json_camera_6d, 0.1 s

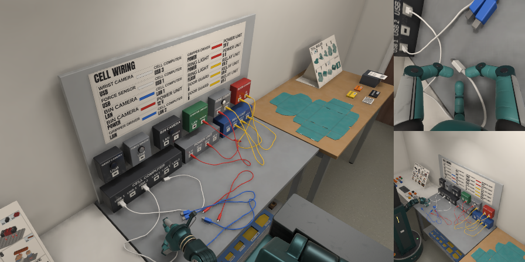R -107 400 1061, -42 25 87, 44 90 -4, 26, tips 0 -21 136, 18 11 136, -18 10 136. Base. Camera 976, 1 -79 -61
{"arm": {"position": [-0.107, 0.400, 1.061], "rotation": [0.792, -0.364, 0.490, 0.439, 0.898, -0.043], "gripper": 0.026, "thumb": [0.000, -0.021, 0.136], "index": [0.018, 0.011, 0.136], "middle": [-0.018, 0.010, 0.136]}, "base": [0.000, 0.000, 0.000]}

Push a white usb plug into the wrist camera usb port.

{"arm": {"position": [-0.105, 0.396, 1.056], "rotation": [0.792, -0.363, 0.491, 0.438, 0.898, -0.043], "gripper": 0.026, "thumb": [0.000, -0.021, 0.136], "index": [0.020, 0.011, 0.137], "middle": [-0.018, 0.011, 0.136]}, "base": [0.000, 0.000, 0.000]}
